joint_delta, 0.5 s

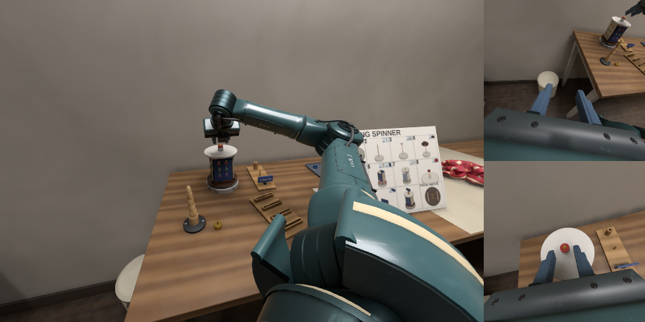R joints 134 81 -116 108 -121 87 67, 479 -521 1078, 52 -50 -70, -69 -72 0, 34. L joints 42 32 -8 118 -101 93 -10, 468 144 1050, 40 -72 -56, -87 -49 1, 45. Torso joints 327. Base. Head -56 26. Camera 81 -76 1286, 50 -74 -45, -83 -56 0

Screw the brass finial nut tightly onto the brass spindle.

R519500491511506513503500 L497501500501500498499500 T503 B500500500
